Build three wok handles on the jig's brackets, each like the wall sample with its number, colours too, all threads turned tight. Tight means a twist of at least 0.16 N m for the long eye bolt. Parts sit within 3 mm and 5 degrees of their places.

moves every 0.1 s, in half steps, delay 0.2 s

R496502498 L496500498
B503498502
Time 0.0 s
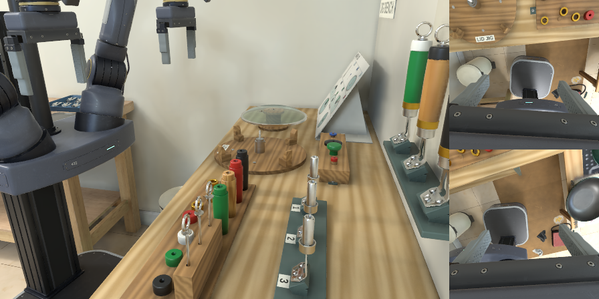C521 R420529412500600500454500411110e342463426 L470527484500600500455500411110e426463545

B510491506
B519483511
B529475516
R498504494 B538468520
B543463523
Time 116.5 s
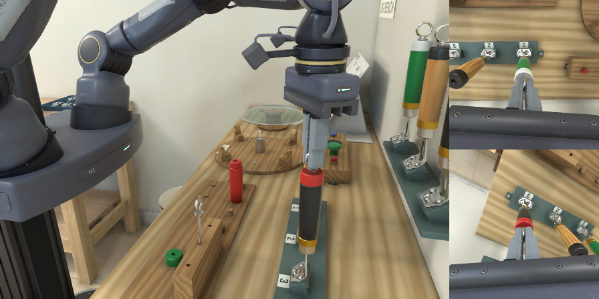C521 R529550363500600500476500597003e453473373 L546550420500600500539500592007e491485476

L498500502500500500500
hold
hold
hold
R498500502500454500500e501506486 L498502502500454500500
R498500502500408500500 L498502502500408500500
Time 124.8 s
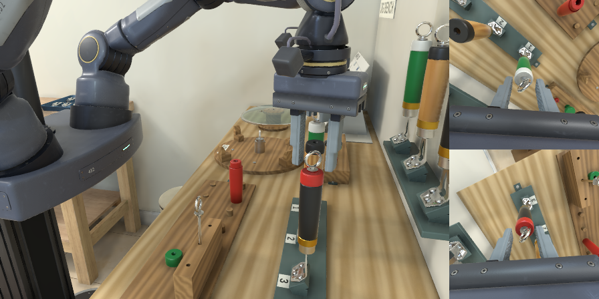C521 R529550363500600500412500547036e453474369 L546550420500600500459500591037e490483475

R496500500500388500500 L496500502500388500500
R496500502500386500500 L496500502500386500500
R498502502500386500500e501516480 L498500500500386500500
R498502502500388500500 L498500500500388500500
R498502500500386500500 L498502502500388500500
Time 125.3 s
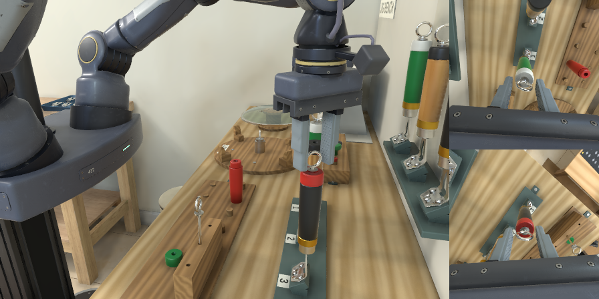C521 R529550363500600500415501448036e452476364 L546550420500600500401500510037e488481472

R496500502500386500500 L498502502500388500500
R496500502500388500500 L498500502500388500500
R498502502500386500500 L498500502500386500500
R498502502500386500500 L498502502500386500500
R498500502500386500500e501518484 L496502502500388500500
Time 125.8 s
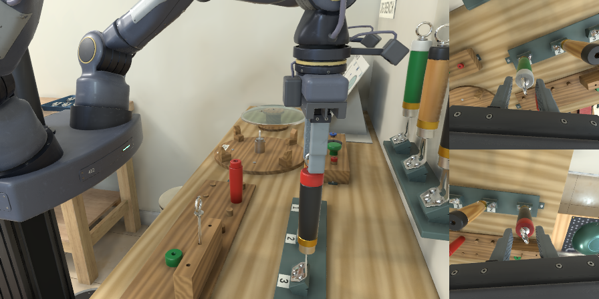C521 R529550363500600501502501400036e451479360 L546550420500600500441500420037e485479469

R498500500500386498500 L496502502500386500500
R496502500500386500500 L498500500500386500500
R496500502500388500500 L498500502500388500500
R498500504500388500500 L498500502500388500500
R498500502500388498500 L498502502500388500500
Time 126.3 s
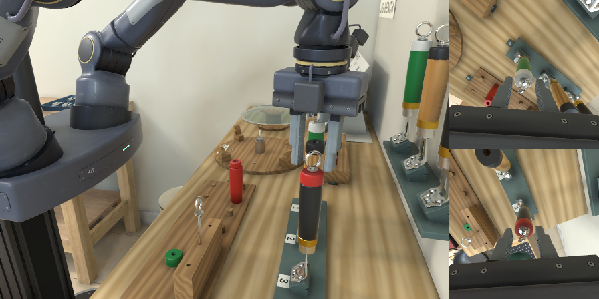C521 R529550363499600501588501453036e451483356 L546550420500600500540500408037e483478465

R498502502500386500500 L498502502500390500500
R498502500500384500500e504518490 L496502502502386500500
R498500502500386500500 L496502502502386500500
R496500502500390498463 L498502500500390500463
R498500502500386498500 L498500502500388498500
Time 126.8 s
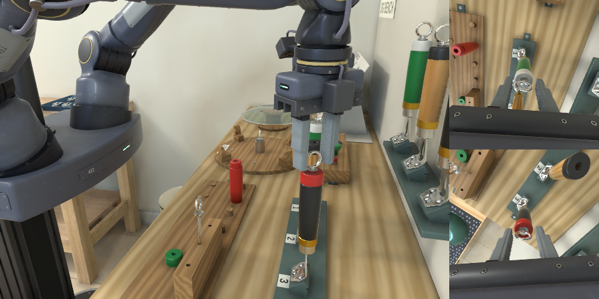C521 R529550363499600500585501553036e452486353 L546550420500600500599501488037e480477460

R498500502500394500500 L498500502500396498500
R498502502500432500500 L498500502500432500500
hold
hold
hold
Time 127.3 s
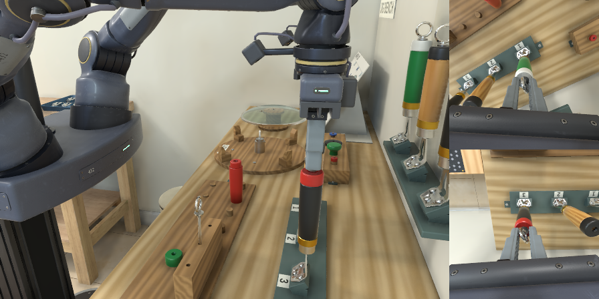C521 R529550363500600500520500598008e452488351 L546550420500600500577500564007e478477456

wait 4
R498500504
hold
hold
R498500504500544500500e504502504 L496502502500542500500
R498500504500588500500 L496502502500586500500
R498500504500608500500 L496502502498604500500
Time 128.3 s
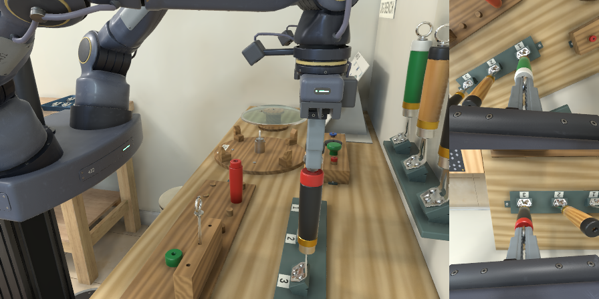C521 R529550363500600500524500597003e452488351 L546550420500600500579500561004e478477456

R498500504500610500500 L498502504498608500500e515504523
R498500504500608500500 L498502504500606500500
R498500504500610500500 L498502504500606500500
R498500504500612500500 L498502504500608500500
R498500504500608500500e504494508 L500502502500604500500
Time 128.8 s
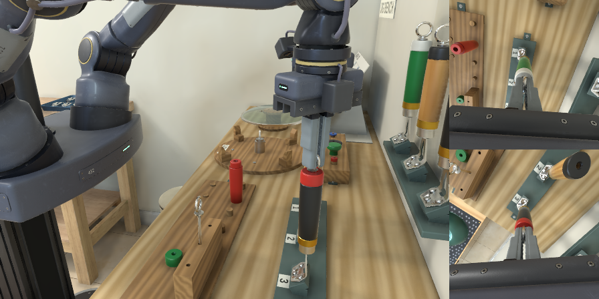C521 R529550362500600500594500533003e451486353 L546550420500600500595500469004e480477460

R498500506500608500500 L500502502500606502500
R498500506500610500500 L500502502500606500500
R498500506500608500500 L500502502498604500500
R498500506500608500500 L500502502498606500500
R500500506500610500500 L500502502500606500500
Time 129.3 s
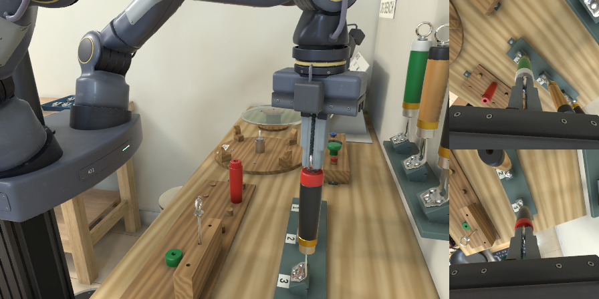C521 R529550363500600500578500438003e451483355 L546550420500600501528500404004e482477464

R500500506500610500500 L500502500500608500500
R500500504500608500500e503494512 L500502500500606500500
R500500504502608500500 L500502500500604502500
R500500504502612500500 L500502498500608500500
R500500504500610500500 L500502498500608500500
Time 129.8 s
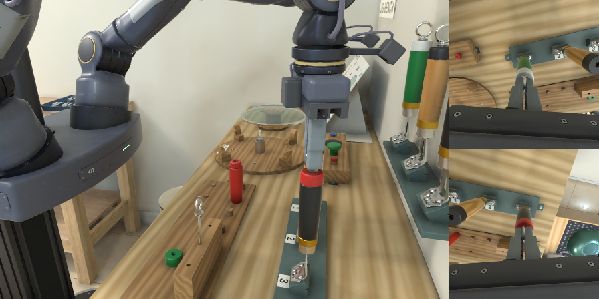C521 R529550363500600500490500401003e451480359 L546550420500600500436500423004e485478468

R500500504500610500500 L500502498500606500500
R500500504500610500500 L500504498500608500500
R500502504500608500500 L498504498500606500500
R500502504500608500500 L498504498500606500500
R500502504500610500500e503498514 L498504498500606500500
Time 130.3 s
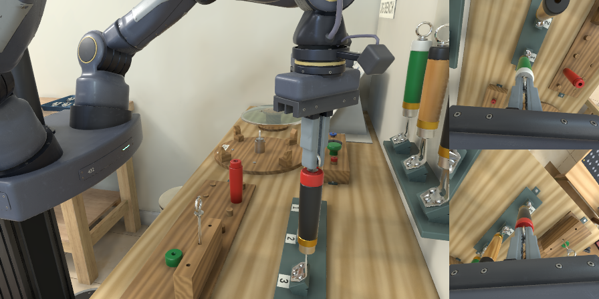C521 R529550363500600500410500456003e452477364 L546550421500600500401500511004e487480472

R498502504500610498500 L496504498500606500500
R498502504500610498500 L496504498500608500500
R498502504500610500500 L496504498500608500500
R498502504500612500500 L496504498500608500500
R498502504500604500500 L496504500500600500500e512516509
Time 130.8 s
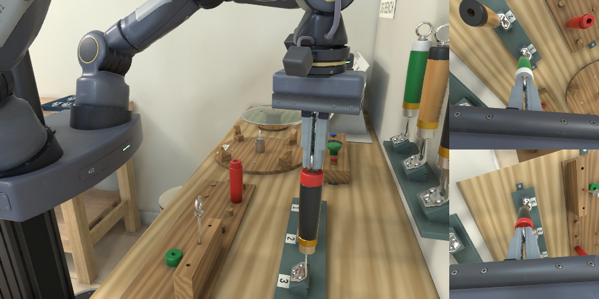C521 R529550363500600499410500544003e452475368 L546550420500600500445500583004e489483474

R498502504500566500500 L496504500500564500500
L496504500500526500500
hold
R498502504500502500500
R498502504500502500533 L496504500500502500533
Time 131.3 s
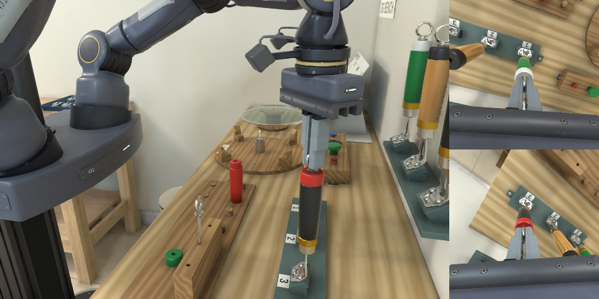C521 R529550363500600500458500591003e453474372 L546550420500600500508500600004e491485476

hold
hold
hold
hold
L496500502
hold
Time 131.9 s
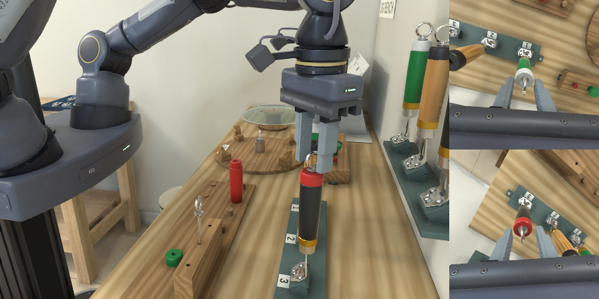C521 R529551363500600500459500591036e453474372 L546551420500600500509500600032e491485476

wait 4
R498500500
hold
hold
R496502500
hold
R498496500500500500493
R496466502500498500500
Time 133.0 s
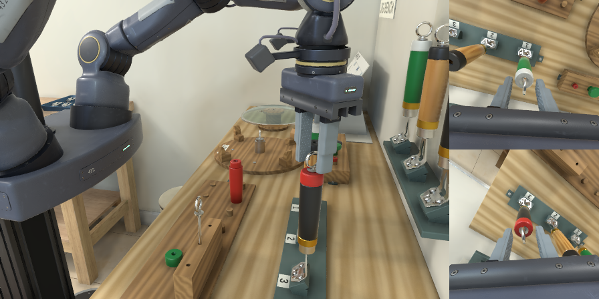C521 R529551363500600500459500591036e453474372 L546551420500600500509500600037e491485476

R492434504500488500500
R480426505500460498500
R466442508500430500500
R456468510500414500500
R453490512500408500500e461474476
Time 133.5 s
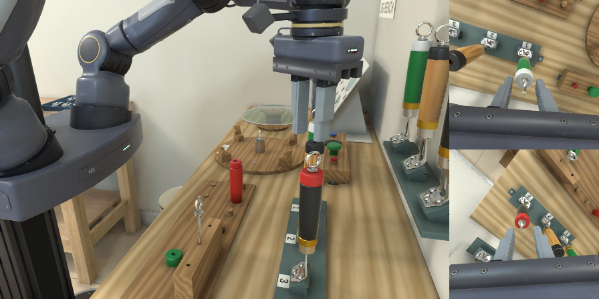C521 R527538363500600500442501582029e450470372 L546551420500600500509500600037e491485476

R455508512500408500500e465482472
R458516510500410500500e469486475
R455520512500410500500
R453520512500406500500
R453520512500406502500
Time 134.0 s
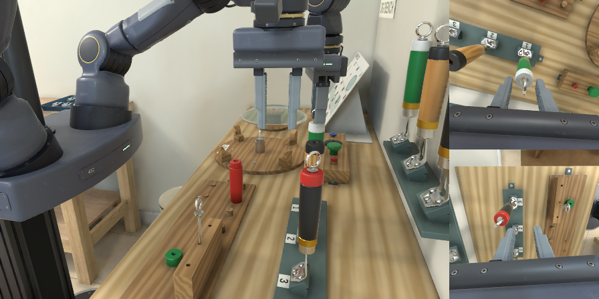C521 R515537366501600500401501511029e439462366 L546551420500600500509500600037e491485476

R455522512500408502500
R455522512500408500500
R456520510500408500500
R453520512500406500500
R455522512500408500500e475500475
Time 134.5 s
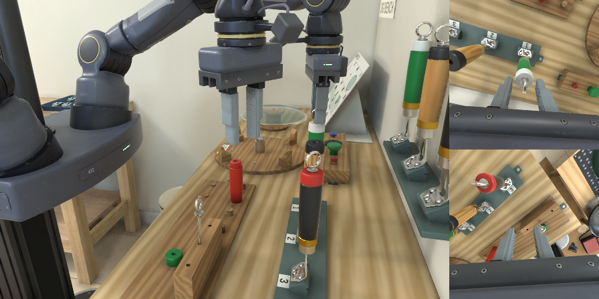C521 R504543369501600500427501431029e430459361 L546551420500600500509500600037e491485476

R458524510500408500500
R460524508500408500500
R463526510500408500500
R468530509500408502500
R474532507500408502500
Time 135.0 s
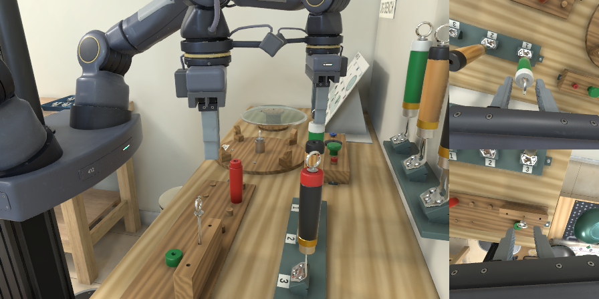C521 R493548371501600500504500400029e423458355 L546551420500600500509500600037e491485476

R480536507500408500500
R484540505500406500500
R486542503500410500500e507526472
R492538502500422500500
R496532502500436500500
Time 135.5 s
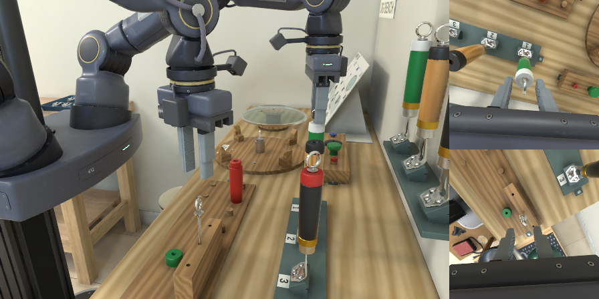C521 R487558373500600500579501438029e422461350 L546551420500600500509500600037e491485476

R498518502500464500500
R498508502500488500500
hold
hold
R500520502
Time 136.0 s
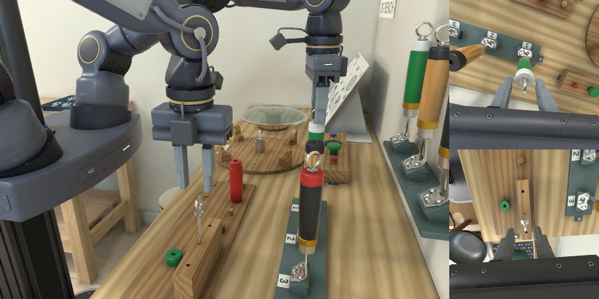C521 R486563373499600500596501472029e424466345 L546551420500600500509500600037e491485476

R502540504498500498500
R500546502
R498540502500502498470
R498526502
R498512500
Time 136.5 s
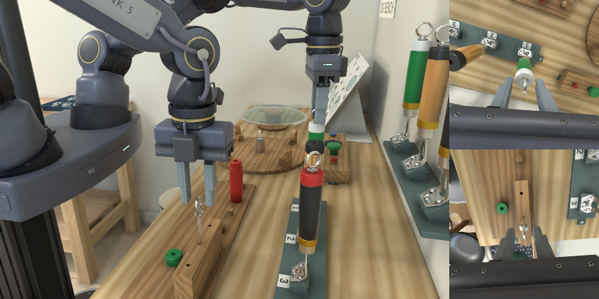C521 R487571373500600500596500472029e428469345 L546551420500600500509500600037e491485476

hold
hold
hold
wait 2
R498474502500488500500 L498468502
R498442502498476500500 L498432504
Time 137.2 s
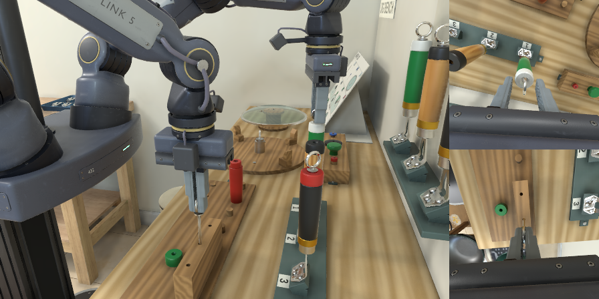C521 R487573373500600500596500472003e429470345 L546551420500600500509500600037e491485476

R498420502498470500500 L493408512
R502414504500466500500 L491408526
R520422509500466500500e486490503 L488426550
R539430516498464498500 L485448569
R555438522498464498500 L482476585
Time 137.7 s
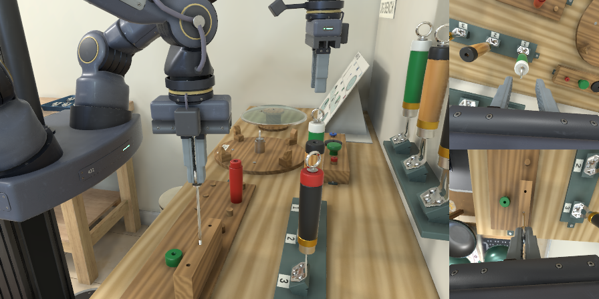C521 R487558373500600500600500492003e422465346 L545533422500600500509500600037e488479476

R565442527498464500500 L480498589
R567446529500466500500 L480512587
R567446527500464498500 L480516587
R567444527498464498500 L478516587
R567444527498464498500 L478516587
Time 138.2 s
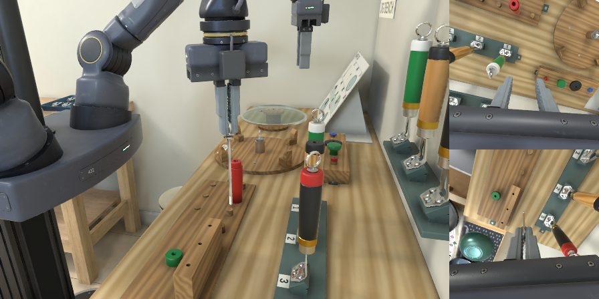C521 R500542378501600499598499522003e430467349 L542527441500600500509500600037e482469495

R565444527500466498500 L480516585
R565446525500466498500 L480516583
R565446525498464498500 L480514583
R565448525498464498500 L480514581
R563452525500464498500 L481514577
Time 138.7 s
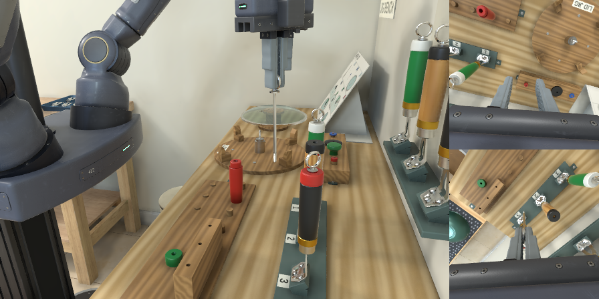C521 R520525385502600500583498555003e445473358 L536532466500600500509500600037e473463512

R555466522500466498500 L483512563
R533496514498472498500 L490508536
R516522505498476498500
R504522498500486498500
hold
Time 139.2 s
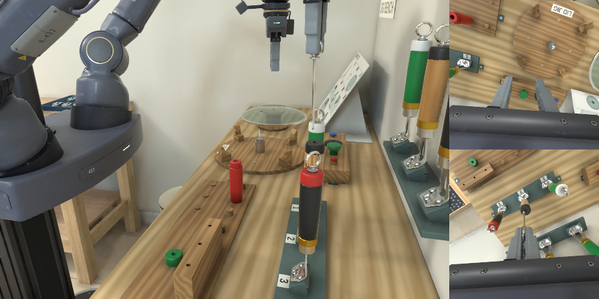C521 R535515392503600500564498577003e460480377 L533535483500600500509500600037e465459520

hold
hold
hold
hold
R494502498
R494502496 L498502498
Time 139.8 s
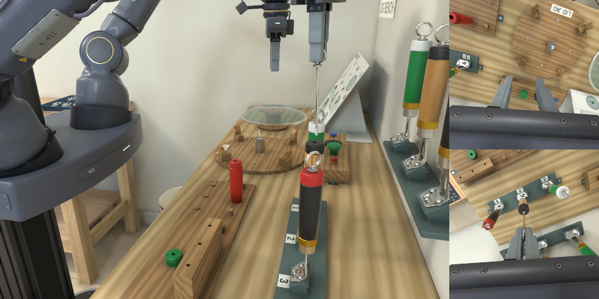C521 R536518392503600500557498582003e460481376 L533535484500600500509500600037e465459520

hold
hold
hold
R496514500
R496526500502500500500
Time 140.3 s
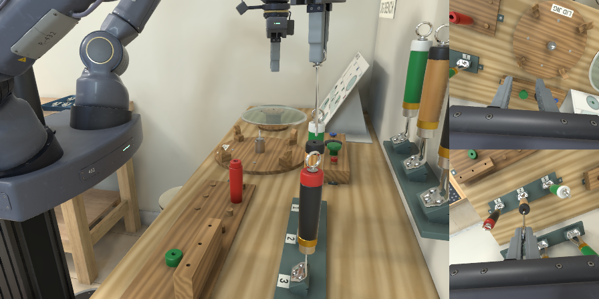C521 R536518391503600500557498582003e460481376 L533535483500600500509500600037e465460520

R498534500502496502500 L496500498
R498540500502490502500
R502558500500478504500
R502572500500468506500
R502576500500464506500e516538491
